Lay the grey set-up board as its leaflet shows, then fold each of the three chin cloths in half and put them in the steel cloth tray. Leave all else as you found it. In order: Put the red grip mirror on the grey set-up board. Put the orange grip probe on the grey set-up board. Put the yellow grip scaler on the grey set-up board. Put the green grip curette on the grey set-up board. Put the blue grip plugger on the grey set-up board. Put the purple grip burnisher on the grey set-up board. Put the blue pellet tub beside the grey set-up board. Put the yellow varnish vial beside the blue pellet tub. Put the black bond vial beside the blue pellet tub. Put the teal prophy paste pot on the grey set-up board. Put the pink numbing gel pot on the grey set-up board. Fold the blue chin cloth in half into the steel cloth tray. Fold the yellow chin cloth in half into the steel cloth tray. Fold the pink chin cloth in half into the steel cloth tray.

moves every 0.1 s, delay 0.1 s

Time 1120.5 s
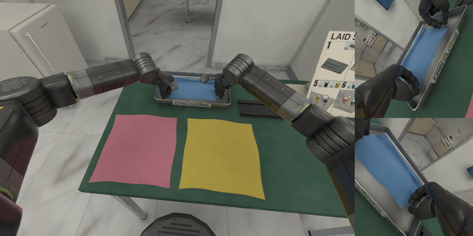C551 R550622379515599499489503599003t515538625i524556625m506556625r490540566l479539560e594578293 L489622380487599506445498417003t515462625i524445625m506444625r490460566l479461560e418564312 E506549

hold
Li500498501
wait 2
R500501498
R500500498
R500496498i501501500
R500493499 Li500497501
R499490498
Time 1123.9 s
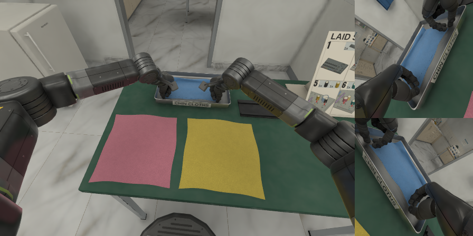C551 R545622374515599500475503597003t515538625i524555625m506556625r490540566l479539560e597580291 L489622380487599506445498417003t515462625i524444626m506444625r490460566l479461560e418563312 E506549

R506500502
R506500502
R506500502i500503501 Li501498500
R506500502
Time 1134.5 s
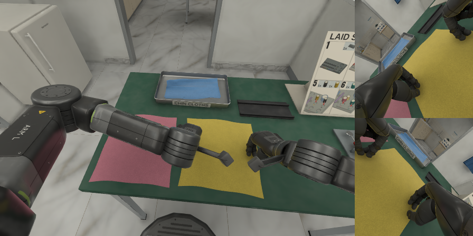C551 R565623309505600503487498599009t515526624i524553626m506547625r490540566l479539560e635574243 L514623316495600504468502405000t514466626i524451625m506453626r490460566l479461560e433571315 E506549

Rt501515497i498494497m499494497r500500499l500500499 Li500499500m500501499
Rt503527492i496489495m498488493r500500497l500500497 Lt502480493i498505498m499507496r500500499l500499499
Rt505536485i495487493m498486490 Lt504468486i496511495m498513492r500500497l501500497
Rt504530486i496489494m498489492r500500497l501500497 Lt505461479i495515493m498517489l501500497
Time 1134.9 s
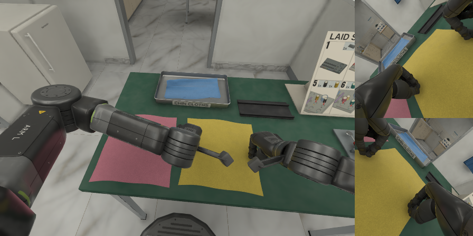C551 R565624309505600503487498599000t515535623i522543623m506542623r490540565l479539558e635574243 L514623316495600504468502405000t515461626i524453625m506453626r490460566l479461559e433571315 E506549

Rr500500497 Lt505464480i495515492r500500497l501500497
Rr500500497l501501498 Lr500500497l501500497
Rt503526487i494487493r500500497l500500498 Li495516492m498515490r500500497
Ri494486493r500500497l500500498 Lr500499497l500500498
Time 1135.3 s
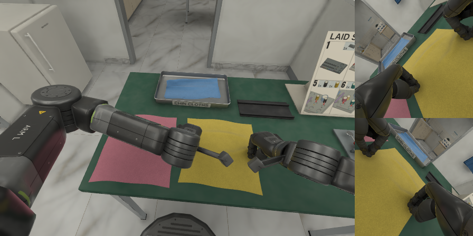C551 R565624309505600503487498599000t516540622i523545624m505539621r490540561l479539555e635574243 L514623316495600504468502405000t515456624i523452625m506455625r490460561l479461555e433571315 E506549

Rr500501497l500500498 L499499500r500499497l500500498
Rl500501498 Ll500499498
R499499500 Lr500499498
Rr499501499l500501499 L499500500l500499499
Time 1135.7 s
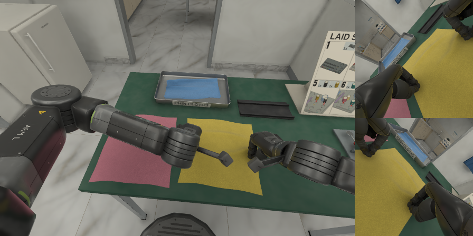C551 R565624309505600503487498599000t516541621i524545624m505539621r490541557l479540552e635574243 L514623316495600504468502405000t515455624i524452625m506455625r490459558l479460552e433571315 E506549

Rl500501499 Lr500499499l500499499
Rr500501499l500501499 Lr500499499
Rr500502499 L499499500l500499499
R499498500 L499498500r499499499
R499495500 L499495500
R499493500 L499492499
R499492500 L499491500r500499500
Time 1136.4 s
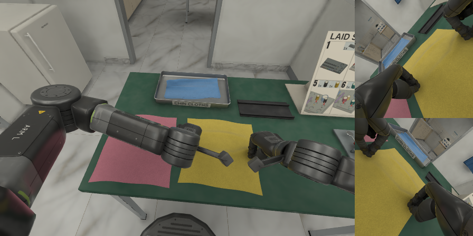C551 R565623309505600502487498599000t516541621i524545624m505539621r490543556l478542551e635574243 L514623316495600504468502405000t515455624i524452625m506455625r490458556l478459551e432571315 E506549

R499492500 L499492503
R499493502i495489494m499496495 L499494505t500502500i500498500m501495500r500501503l501501502
R499495505t502518492i497494496m500500498r500501498l500501498 L500496507499500500500r500502505l501502505
R499496506499500500500t500509496i498498498m499503500 L500498508t500495498i499501499m500499499r500502506l501502506
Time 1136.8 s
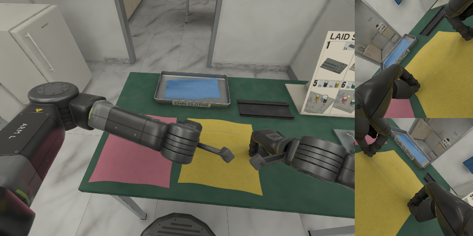C551 R565620309505600503487498599000t516541621i524545624m505540621r490543556l478542551e635573244 L514620317495600504468502405000t515457624i524451625m506454625r490457557l478459551e432569315 E506549

R499497505t499500500i499500500m499505503r500501498 L499498507t503472487i496513494m498511493r500500501l500500501
R499497504t498493502i500502501m499507504 L499498505500500499500t502476490i497511496m499510495r500499497l501499498
R499498502r500499502l501499502 L499498503t501488495i498506498m498504498r500500497
Rr500498504l501498504 Lt499499499i499501500m498498501r500499497l500499498
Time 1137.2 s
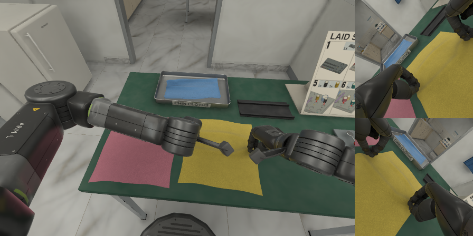C551 R565619311505600502487499599000t516540622i524550625m505545623r490544554l478543549e634574245 L514619320495600503468501405000t517455624i524450625m508452624r490458560l479460554e431569315 E506549

R499499500t500505498i499497499m500498499r500498505l501498504 L499499500t499501499i499500500m498498501r500499499
Rt502519492i497490495m500491494 Lt500499499i500501499r500500502l500500501
Rt500497502i500502501m501502501r500498508l500498507 Lt500497499i500502499l500501502
R499499500500500499500t500495503i501505502m501505502r500499504l500499504
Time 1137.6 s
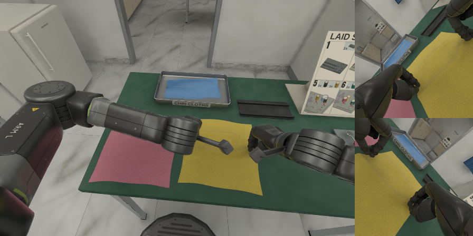C551 R565619312505600502487499599000t515541621i524547624m504547623r490542559l479540553e634574246 L514619320495600503468502405000t516457624i524449626m506450625r490458558l478459553e431569315 E506549

Rt500490502i501514501m501514502 Lt500500499i500499500m500497500r500501501l501500501
Rt500488500i500513499m501517500r500500502l501500502 Lt500511501i501490501m500487501r500501503l501500502
R499499499t500485500i501519499m501520500 Lt500522501i501481501m500478501r500502504l500500503
Rt500488501i499515500m501514500l500500502 Lt500523500i500482500m500481500l500500503
